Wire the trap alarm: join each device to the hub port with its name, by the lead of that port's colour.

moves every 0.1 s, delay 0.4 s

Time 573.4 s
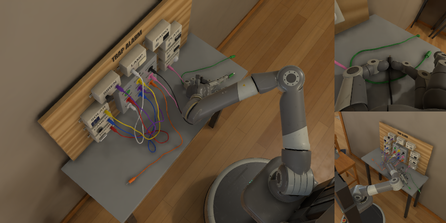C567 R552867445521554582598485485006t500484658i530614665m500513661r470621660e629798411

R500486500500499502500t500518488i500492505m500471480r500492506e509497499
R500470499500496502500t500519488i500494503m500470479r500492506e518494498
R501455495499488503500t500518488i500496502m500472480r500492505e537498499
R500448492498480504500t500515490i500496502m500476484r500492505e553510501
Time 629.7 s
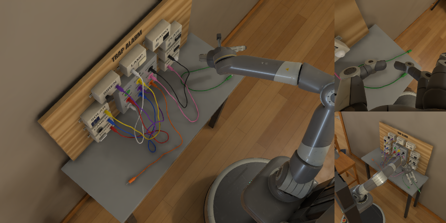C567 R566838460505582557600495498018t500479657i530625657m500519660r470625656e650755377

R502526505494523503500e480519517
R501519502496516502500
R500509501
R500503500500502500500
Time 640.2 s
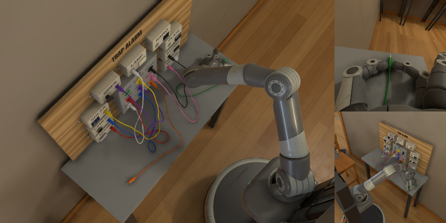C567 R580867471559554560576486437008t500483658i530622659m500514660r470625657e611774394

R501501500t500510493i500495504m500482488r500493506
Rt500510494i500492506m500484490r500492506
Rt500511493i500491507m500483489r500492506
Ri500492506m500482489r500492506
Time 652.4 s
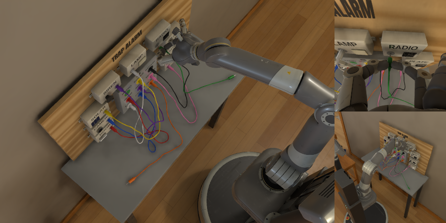C567 R506783434438564546561502580005t500484659i530626655m500512661r470625656e636740356

R500499501
R499499502
R499500502
R498500501
R498499501
R498500502
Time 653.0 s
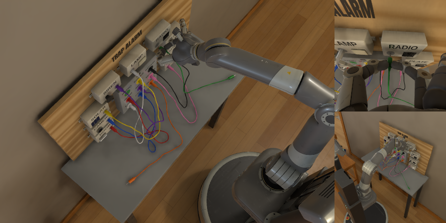C567 R506783434438564546561502579005t500484659i530626655m500512661r470625656e636740356

R499500502
R499500501
hold
hold
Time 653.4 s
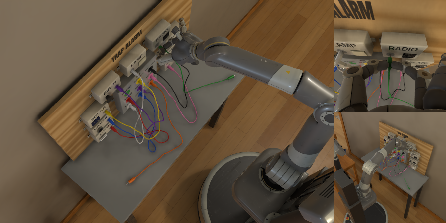C567 R505783435438564546561502580005t500484659i530626655m500512661r470625656e635741357

hold
hold
R498500502
R497500503
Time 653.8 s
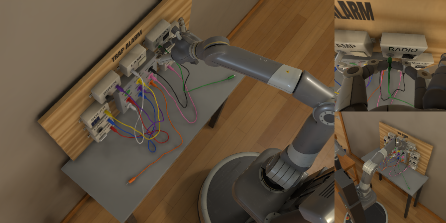C567 R505783435438564546561502580005t500484659i530626655m500512661r470625656e635741357

R497501503
R496501504
hold
R498500502
hold
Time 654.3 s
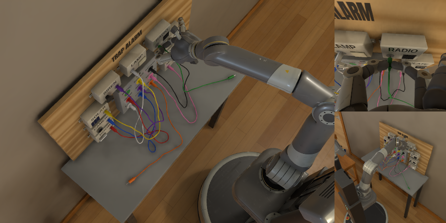C567 R504783435438564546561502580005t500484659i530626655m500512661r470625656e634741357

hold
hold
hold
hold
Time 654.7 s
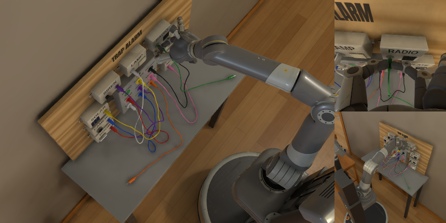C567 R503783436438564545561502580005t500483659i530626655m500512660r470625656e633741358

hold
hold
hold
R500500501t500505498m500492496
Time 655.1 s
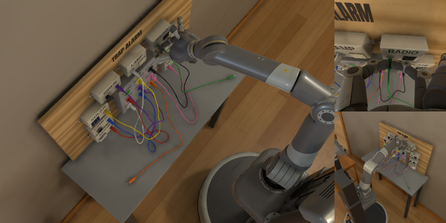C567 R503783436438564545560502580005t500483659i530626655m500512660r470625656e633741358

R500500500t500500499m500499500
Rt500498500m500502500
R500500500t500497500m500503500
R501500499t500496500m500505500
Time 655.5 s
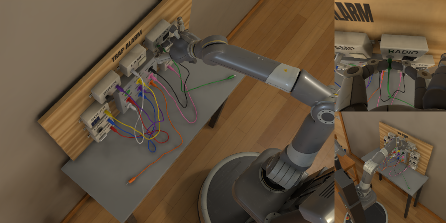C567 R503783436438564545560502580005t500483659i530626655m500512660r470625656e633741358

R502500499t500494499i500499501m500508500
R504500497501501501500r500500501
R506501495502501502500t500497499i500499501
R507502494504501504500
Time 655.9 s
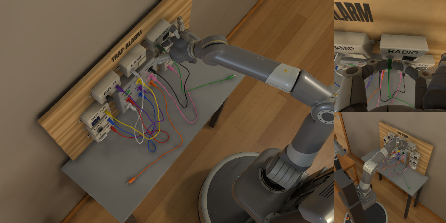C567 R503783436438564546561502580009t500481659i530626655m500514660r470625656e633741358

R507504495506501507500
R507505494507501508500e515499486
R504504495506501507500e510499489
R501503498505500505500
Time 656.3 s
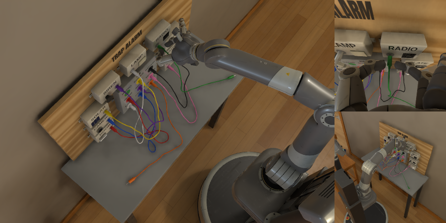C567 R505783435437561548561502579021t500477658i530625656m500521660r470625656e635740355

R500503499504500504500
R501503499504501505500
R502502499505501505500e495497482
R500503499504500504500
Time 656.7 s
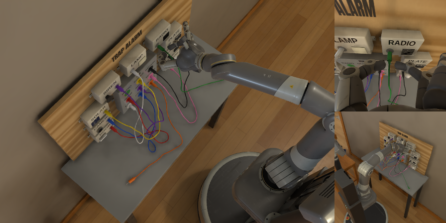C567 R507785433432549554562501578021t500477658i530625656m500521660r470625657e641739349

R500503499502500503500
hold
hold
hold
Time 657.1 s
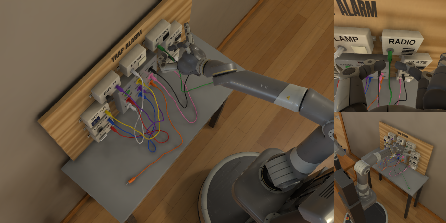C567 R508786432429541557563500578021t500477658i530625656m500521660r470625657e639738342

hold
Rt500505500m500496500
R500500501t500507500m500495500
Rm500495500
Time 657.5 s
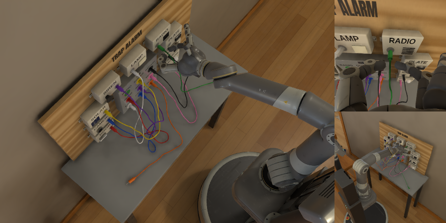C567 R508786432428539558563500578021t500477658i530625656m500521660r470625657e638737339

Rm500495500
Rt500503500m500495500
Rt500503500m500495500
Rt500504500m500495500
R500499501t500504500m500495500
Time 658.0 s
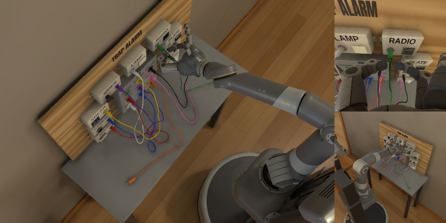C567 R508786432428539558563500578012t500482658i530625656m500517660r470625657e637737339

R498499502t500504500m500495500
R496500503t500505499m500494499
R493500504t500502498i500499501m500495497r500499501
R491499506t500508495i500495504m500486492r500496503
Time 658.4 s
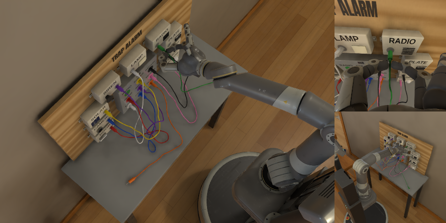C567 R508786432428539558563500578003t500485658i530625656m500511660r470625657e637737339

R490499507t500513491i500493506m500478485r500493506
R490500507500500500500t500515491i500493506m500475484r500493506
R491500507i500492506r500492506
R490500508i500492506r500492506
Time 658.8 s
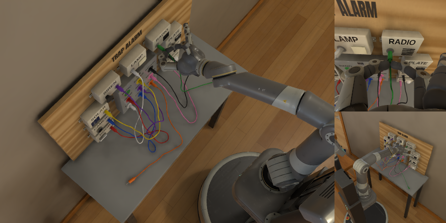C567 R507786433428539558563500578001t500487658i530625657m500511661r470625657e636737340

R490499508i500492506r500492506
R490499508i500492505r500492505
R491499506t500515493i500492505r500492505
R493499504i500493504
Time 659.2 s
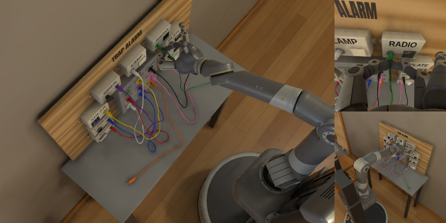C567 R505786434429539558563500578001t500487657i530617664m500511660r470617664e634737341

R496500502i500493504r500494503
R498500500
R498500500i500495502r500495502
Rr500495502
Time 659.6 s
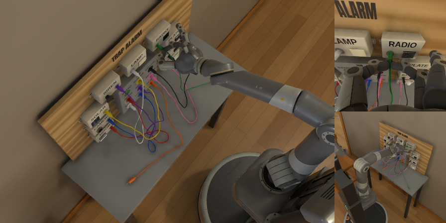C567 R505786434428539558563500578002t500486656i530607671m500511659r470606671e634737340

Ri500497501r500495502
Ri500496501
hold
hold
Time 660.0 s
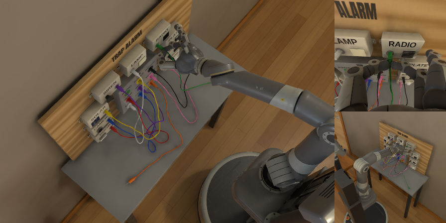C567 R506786434428539558563500578001t500486657i530599674m500510660r470600674e635737340

R498500500t500513493i500503499m500478486r500502499
R499500500t500504497i500512494m500491493r500513493
Rt500493500i500522488m500506498r500525485
R500501499t500489502i500521487m500511500r500521487
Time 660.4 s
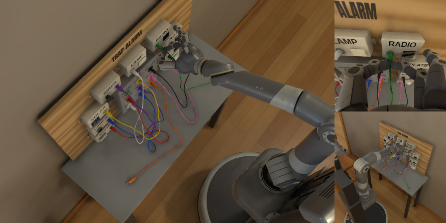C567 R506786434429539558563500578001t500486658i530594676m500510661r470595676e635737340

Rt500489501i500516489m500513501r500515489
R501499499i500511491m500508501r500508493
R504497498t500497499m500503500
R507495495
